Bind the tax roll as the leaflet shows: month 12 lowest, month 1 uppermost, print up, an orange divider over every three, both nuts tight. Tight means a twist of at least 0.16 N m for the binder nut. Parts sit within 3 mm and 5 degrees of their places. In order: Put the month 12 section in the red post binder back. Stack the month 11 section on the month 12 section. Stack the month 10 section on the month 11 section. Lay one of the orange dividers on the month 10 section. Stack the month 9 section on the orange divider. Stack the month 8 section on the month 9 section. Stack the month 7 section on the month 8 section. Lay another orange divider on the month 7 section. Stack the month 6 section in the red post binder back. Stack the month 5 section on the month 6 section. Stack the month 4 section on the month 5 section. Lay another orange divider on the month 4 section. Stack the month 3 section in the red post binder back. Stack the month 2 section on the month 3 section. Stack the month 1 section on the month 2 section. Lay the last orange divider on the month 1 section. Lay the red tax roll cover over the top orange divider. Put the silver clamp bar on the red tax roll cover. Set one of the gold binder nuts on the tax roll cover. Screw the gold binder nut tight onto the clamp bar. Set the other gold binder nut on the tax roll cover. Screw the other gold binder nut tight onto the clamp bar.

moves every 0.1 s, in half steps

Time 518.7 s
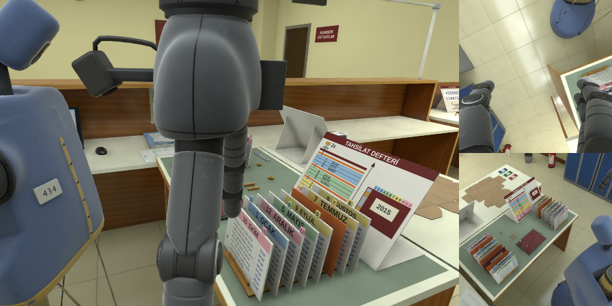C519 R496537298499600500508500600152t500408677i515590678m485590678e386448274

R497498504
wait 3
Re505498491
hold
Re505496487
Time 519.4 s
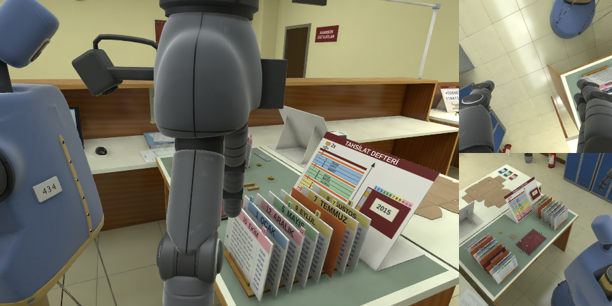C519 R496537298499600500508500600152t500408677i515590678m485590678e386447273

Re505496487
Re504492485
Re506494484
R498498501e506492484
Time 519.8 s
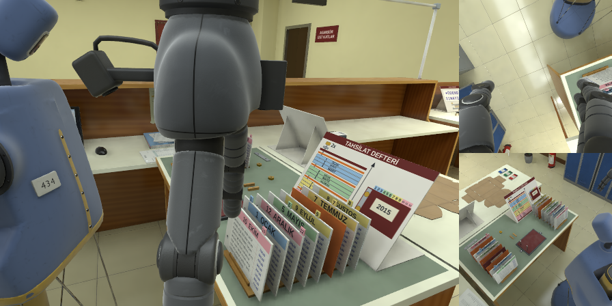C519 R496537298499600500508500600152t500408677i515590678m485590678e387445271

Re507490483
Re506490481
Re506490481
Re508488480
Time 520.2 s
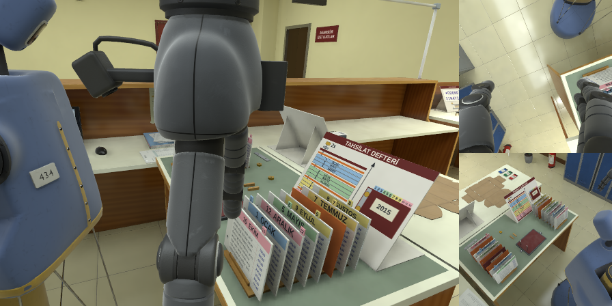C519 R495537298499600500508500600152t500408677i515590678m485590678e388442268

Re510486480
R499498503e510484480
Re510484480
Re510484480
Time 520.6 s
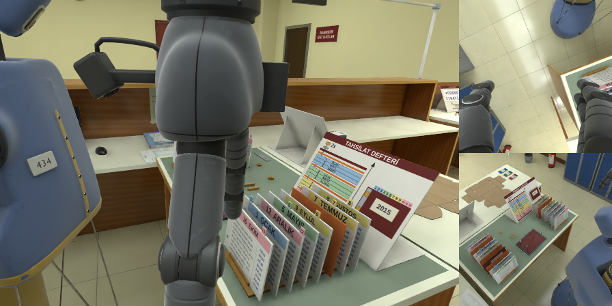C519 R496537298499600500508500600152t500408677i515590678m485590678e390438265

Re509484478
Re512482479
Re512480479
Re512480479
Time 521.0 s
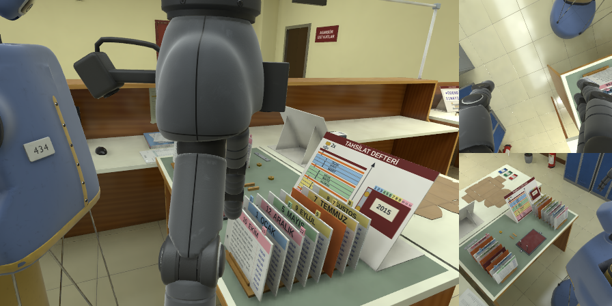C519 R496537298499600500508500600152t500408677i515590678m485590678e392433262

Re512480479
Re513480480
Re513480480
Re513480480
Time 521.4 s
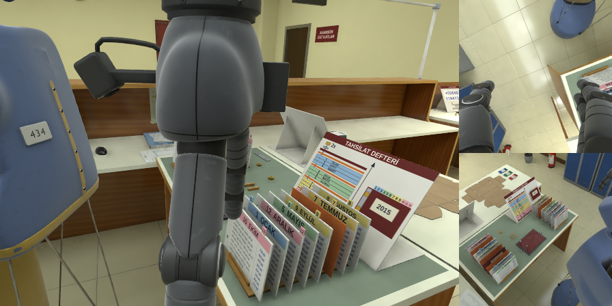C519 R496537298499600500508500600152t500408677i515590678m485590678e394427259

Re515480481
R499498503e515480481
Re514480482
Re514480484
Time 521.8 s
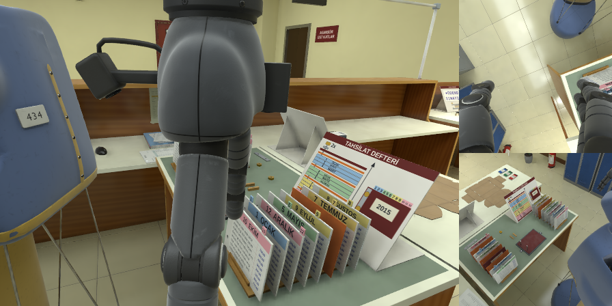C519 R496538298499600500508500600152t500408677i515590678m485590678e398422256

Re514480484
Re514480484
Re514480484
Re514482484
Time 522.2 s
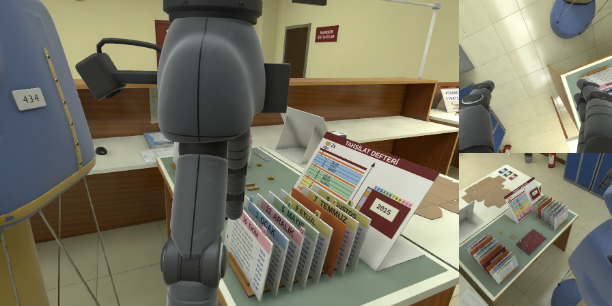C519 R496538298499600500508500600152t500408677i515590678m485590678e401416254

Re515482486
Re515480486
Re516480488
Re516480488
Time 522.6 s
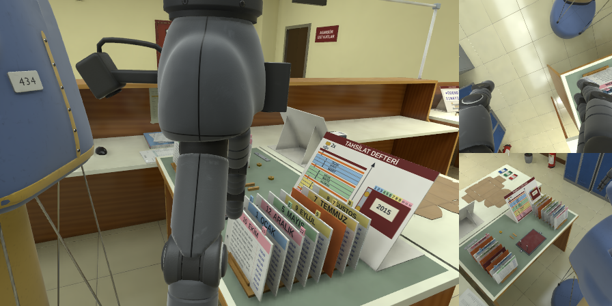C519 R496537298499600500508500600152t500408677i515590678m485590678e404411252

Re516482488
R499496503e516482488
R499496503e516482488
Re516482488
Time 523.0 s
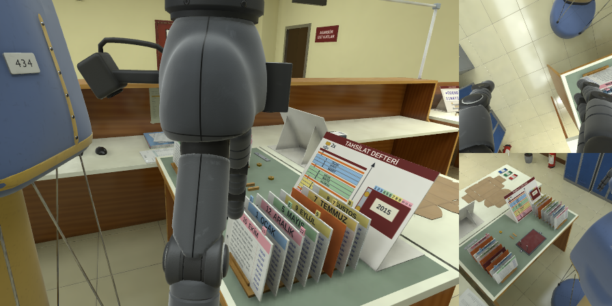C519 R496537298499600500508500600152t500408677i515590678m485590678e408405250

Re516482488
Re517482489
Re517482489
Re517482489
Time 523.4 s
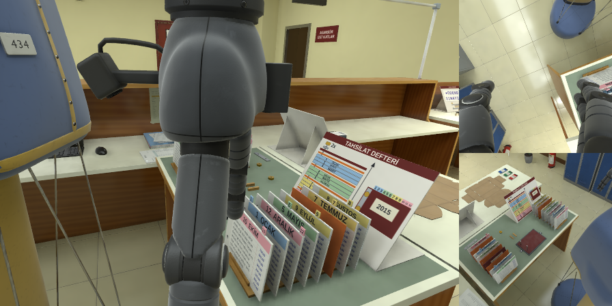C519 R496537298499600500508500600152t500408677i515590678m485590678e412400249

Re517480489
Re516484492
Re512488492
Re510492493
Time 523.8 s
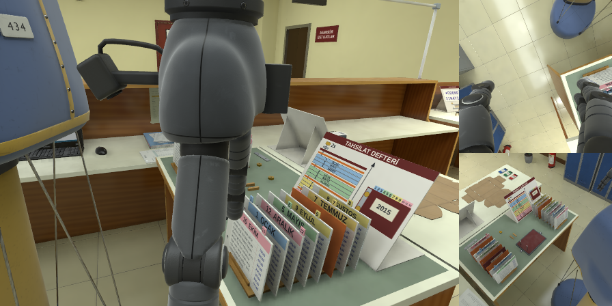C519 R496538298499600500508500600152t500408677i515590678m485590678e416396248

Re510490493
Re510492493
Re510494493
R499494503e508496494
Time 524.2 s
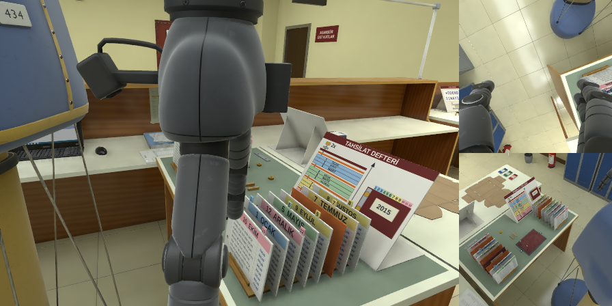C519 R496537298499600500508500600152t500408677i515590678m485590678e418393248

Re506496495
hold
R496496502e505498496
Re505498496
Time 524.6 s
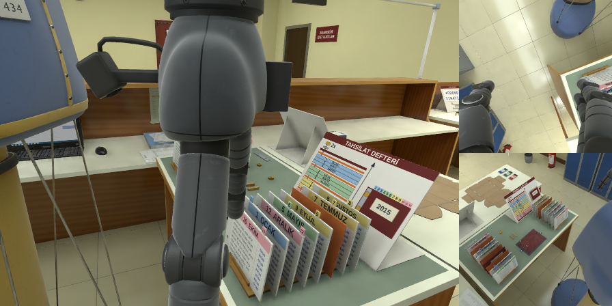C519 R496537298499600500508500600152t500408677i515590678m485590678e419391247

hold
hold
hold
hold
R497494504
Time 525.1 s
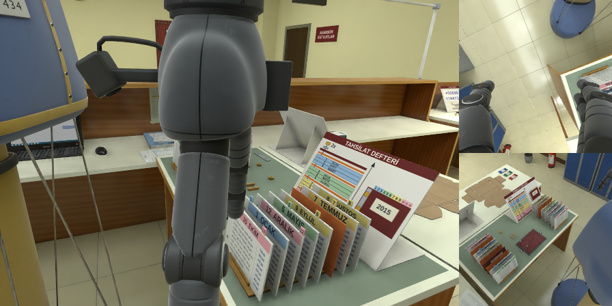C519 R496537298499600500508500600152t500408677i515590678m485590678e420390247

R497484504e503492496
R499468503e503476496
R499456503e503464496
R497458504e501466497
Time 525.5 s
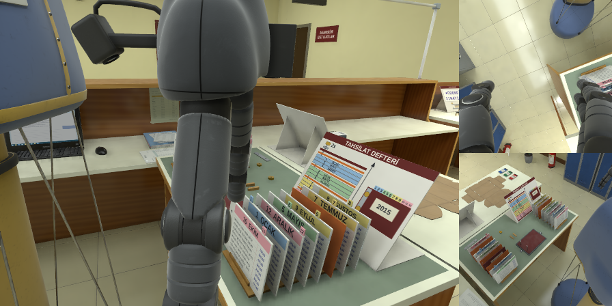C519 R496531298499600500508500600152t500408677i515590678m485590678e420385247

R497466504e501474497
Re501492497
hold
hold
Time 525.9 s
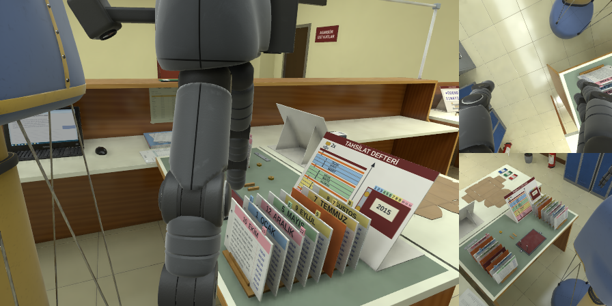C519 R496528298499600500508500600152t500408677i515590678m485590678e420381247

hold
hold
R480502496t500505500i500495500m500495500
R463510484500498500500t500512500i500488500m500488500
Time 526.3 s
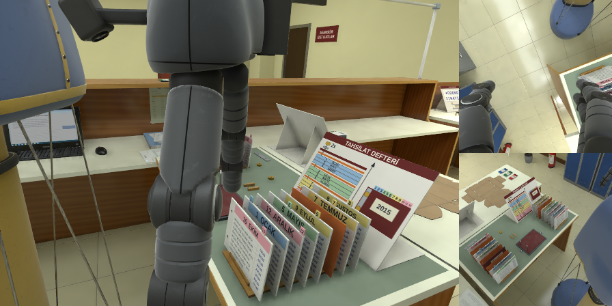C519 R493529297499600500508500600152t500412677i515586679m485586679e419382246

R443518470500494500500t500511500i500489500m500489500
R428522462502492499500t500510499i500490499m500490499
R415528457502492499500t500507499i500490499m500490499
R412530456500494500500t500506500i500489500m500489500
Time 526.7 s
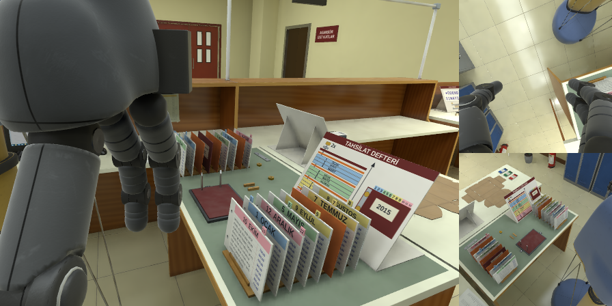C519 R478535288500600502502498600124t500425676i515571678m485571678e404390237

R420528459500494500500t500506500i500488500m500488500
R430524465501494502500t500507500i500488500m500488500
R436522469501494502500t500508500i500488500m500488500
R439522470499494503500t500508500i500488500m500488500e441510489
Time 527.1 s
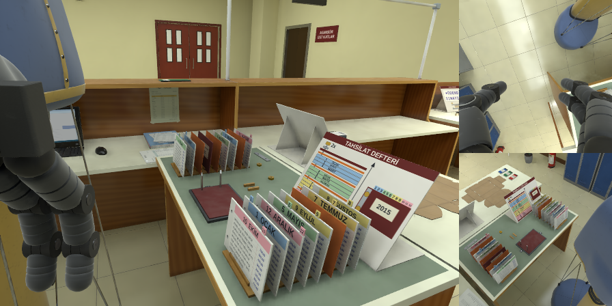C519 R464540281500600503498497600100t500434677i515556678m485556678e384402228

R437522471498494501500t500508500i500488500m500488500e458462509
R436520469498494501500t500509500i500488500m500488500e469430524
R426524463500494500500t500509500i500488500m500488500e458440523
R416528456502494499500t500510500i500488500m500488500e444458518
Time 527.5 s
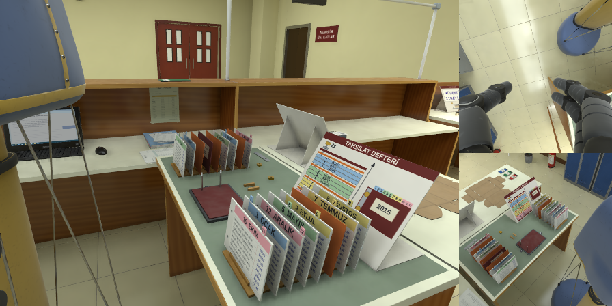C519 R450546273499600503493497600075t500445677i515542678m485542678e377391232

R409530451502492499500t500510500i500488500m500488500
R407532450502492499500t500512500i500488500m500488500
R407532450501492502500t500512500i500488500m500488500
R407532452501492502500t500512500i500488500m500488500
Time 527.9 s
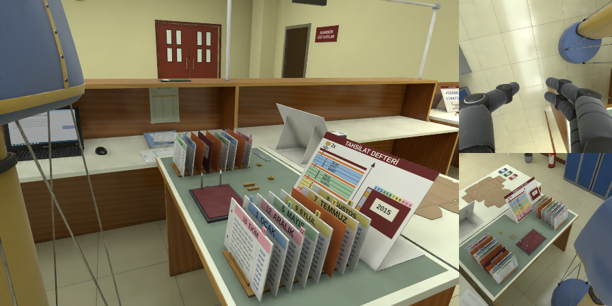C519 R430553262499600505487495599046t500459677i515527678m485527678e364385235

R410532453500492500500t500512500i500495500m500495500
R410532453502492499500t500512500i500495500m500495500
R415528457502494499500t500512500i500497500m500497500
R423524460500494500500t500502499i500497499m500497499
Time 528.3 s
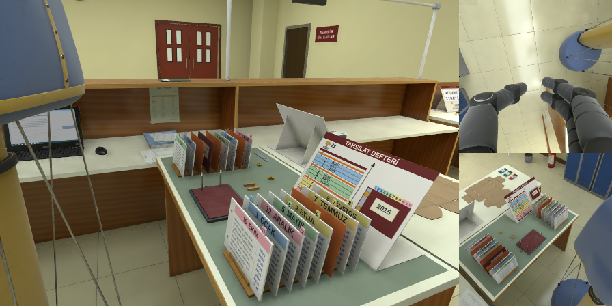C519 R415559253499600507483493598027t500472677i515521678m485521678e357380238

R438520468500494500500t500509496i500491497m500491497
R456514479t500502500i500499500m500499500
R478506491t500510498i500495499m500495499
Rt500516495i500490496m500490496
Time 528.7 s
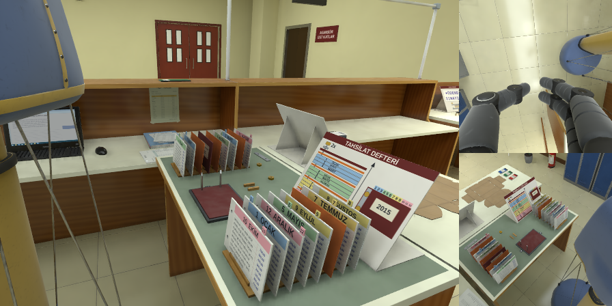C519 R405563248499600507480493598012t500481675i515516677m485516677e355379238

Rt500499501i500501501m500501501
Rt500494503i500507502m500507502
hold
R496496502
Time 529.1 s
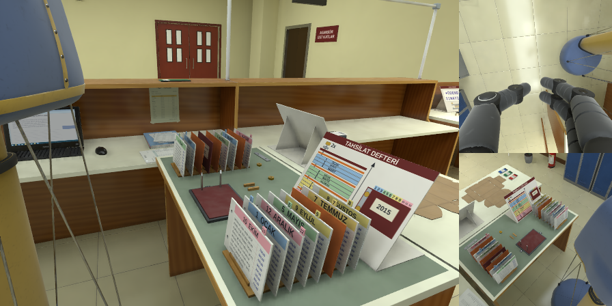C519 R405563248499600507480493598018t500479676i515519677m485519677e355379238

R495494504
hold
hold
hold
B500500502
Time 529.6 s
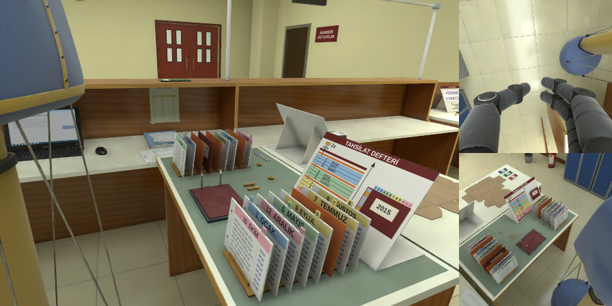C519 R405563248499600507480493598019t500479676i515520678m485520678e355379239

B500499506
B501498512
B501497519
B501497525
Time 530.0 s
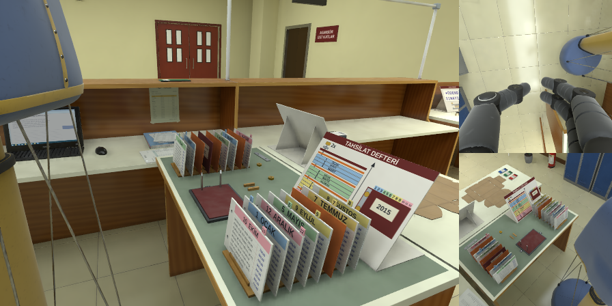C519 R410563249499600507477493597019t500479676i515520678m485520678e361379238

B501496531
B502495537
B502493544
B502493549
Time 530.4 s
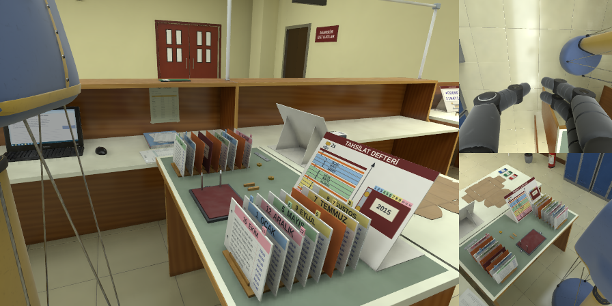C519 R429563254498600506467493594019t500479676i515520678m485520678e381379237

B502492555
B503492560
B503491565
B503490569
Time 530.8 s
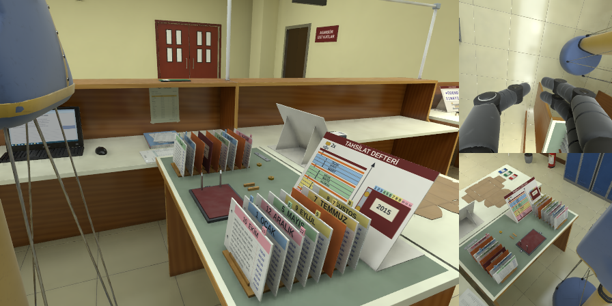C519 R457563265497600506451493587019t500479676i515520678m485520678e412379241

B504490573
B504489576
B504489580
B504489581
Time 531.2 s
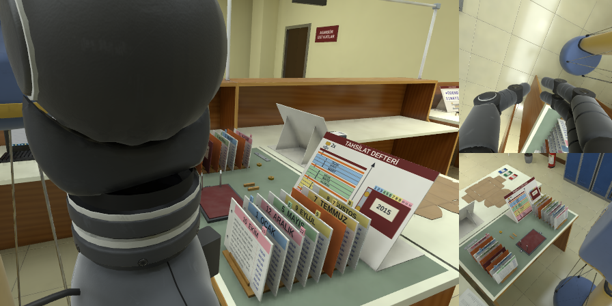C519 R490563286496600505433493574019t500479676i515520678m485520678e452379253

B505488584
B504488585
B504488589
B505488589
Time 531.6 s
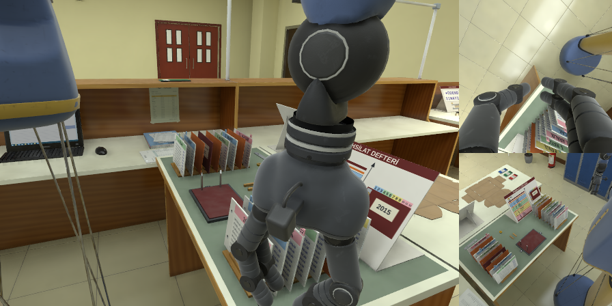C519 R517563314495600504419493558019t500479676i515520678m485520678e492379277

B505487589
B504487589
B504488588
B505488587
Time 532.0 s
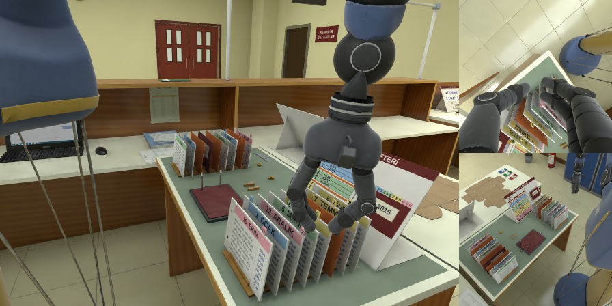C519 R543563359494600503406493532019t500479676i515520678m485520678e526379311

B505488584
B504488584
B504489581
B504490578
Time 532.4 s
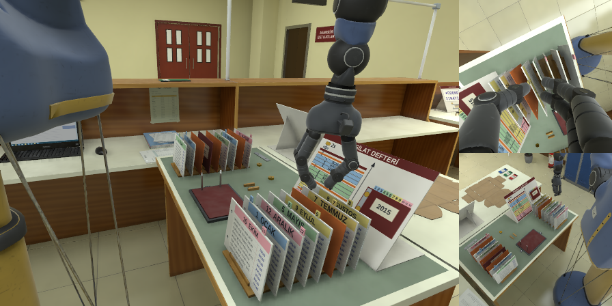C519 R553563401493600501401493508019t500479676i515520678m485520678e548379350

B504490575
B503490571
B503490567
B503491563
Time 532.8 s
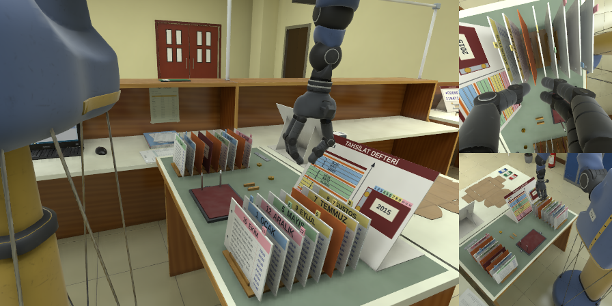C519 R554563438493600499401493487019t500479676i515520678m485520678e560379388

B503492557
B502493552
B502494547
B502494541
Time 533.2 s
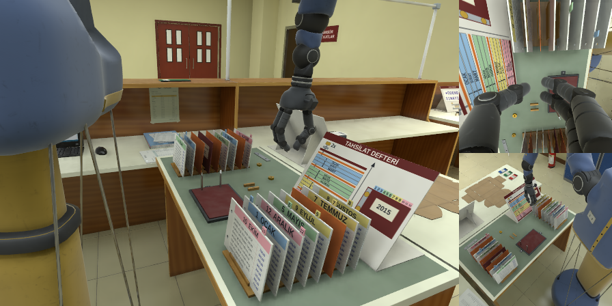C519 R550563465493600498404493472019t500479676i515520678m485520678e563379416

B502495535
B501496529
B501497522
B501497516
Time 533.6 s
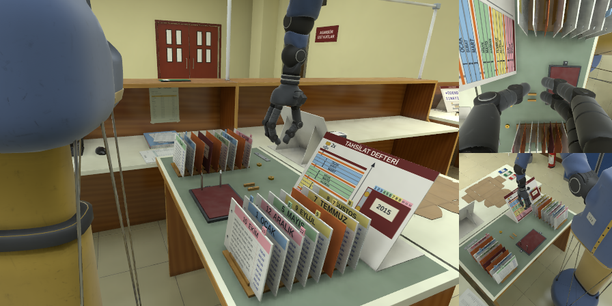C519 R545563481494600498407493464019t500479676i515520678m485520678e563379433

B500498510
hold
hold
R490498480501500502500
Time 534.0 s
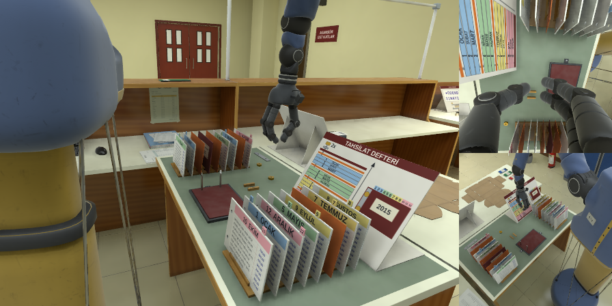C519 R544563483494600498408493462019t500479676i515520678m485520678e563379436

R481502465499500503500
R472506447498500505500
R467508432497500508500
R461508416495500509500
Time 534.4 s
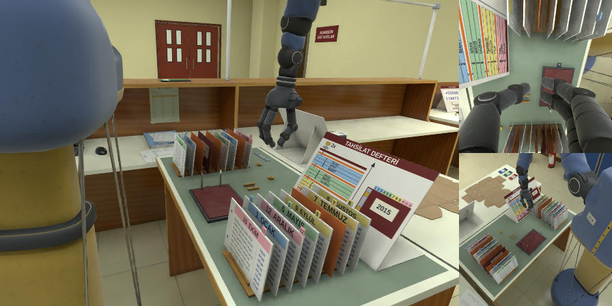C519 R540564473490599497408490463019t500479676i515520678m485520678e562378434

R455508408495500509500
R454510407496500511500
R456510406495500512500
R456510406495500512500
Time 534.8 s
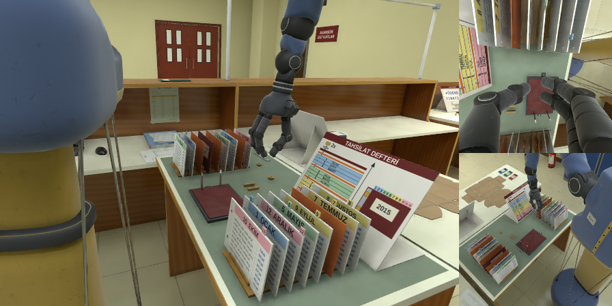C519 R530567454483598494409482463019t500479676i515520678m485520678e562377431

R453510405495500509500
R455512408495500509500
R456516410495500509500
R463526420499500503500
